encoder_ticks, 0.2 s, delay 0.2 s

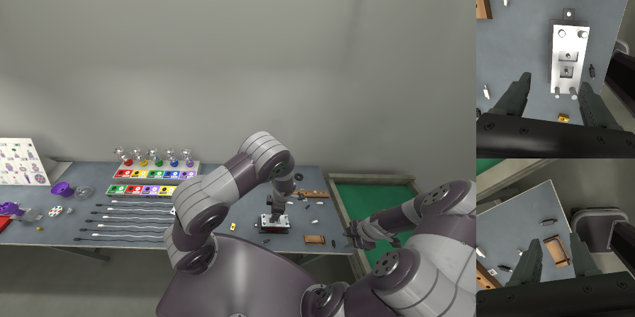R joints 26 25 37 103 2 15 -126, 356 -331 129, 0 1 -100, -99 -15 0, 42. L joints -34 23 39 97 0 21 138, 354 -8 147, 0 0 -100, -97 -25 0, 70. Torso joints 794. Base. Camera 13 28 867, 60 26 -76, 39 -92 0
2341,2331,2470,3219,2067,2221,611,42,1667,2308,2486,3148,2051,2292,3613,70,794,0,0,2048

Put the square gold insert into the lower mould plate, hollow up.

2342,2331,2470,3220,2066,2221,611,42,1868,2338,2462,3106,2051,2333,3061,70,794,0,0,2048
